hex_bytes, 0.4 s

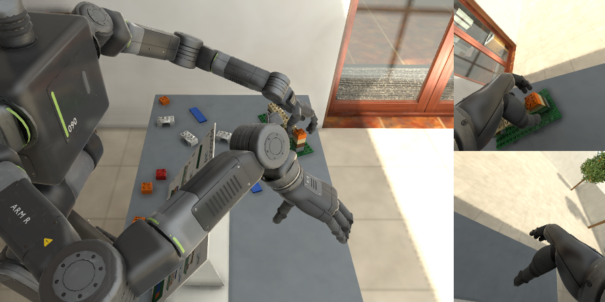R 157 593 435, 0 100 0, 99 0 -15, 96, tips 15 -12 123, 21 106 124, 4 106 125, -13 107 122, -28 104 102. L 250 845 993, -1 100 -1, -93 -1 -37, 60, tips 15 -10 124, 24 -85 125, 6 -85 125, -10 -40 61, -22 -40 54. Base. Camera 1688, 0 69 73, 100 0 0

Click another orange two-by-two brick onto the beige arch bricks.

8008008008008008000008008008008008008008008008008008008008008008007A18CD4AF7FE7F3ADD5AE80080080080080C80180080080080180581D81380983A800800800
